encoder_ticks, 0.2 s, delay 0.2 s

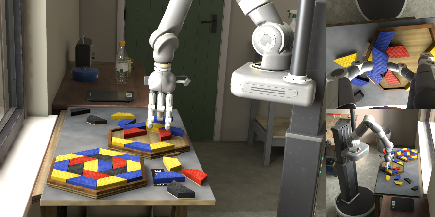R joints 11 35 42 132 -59 35 -49, 406 175 919, 0 0 -100, -36 93 0, 33, tips 0 -30 158, 30 112 167, 0 26 160, -30 118 163. Torso joints 836. Base. Camera -270 1809 1465, 36 -89 -28, -92 -39 5
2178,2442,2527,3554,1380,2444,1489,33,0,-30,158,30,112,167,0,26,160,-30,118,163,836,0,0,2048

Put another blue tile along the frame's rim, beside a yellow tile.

2107,2447,2574,3587,1325,2448,1452,18,0,-28,157,30,118,162,0,23,159,-30,117,164,836,0,0,2048
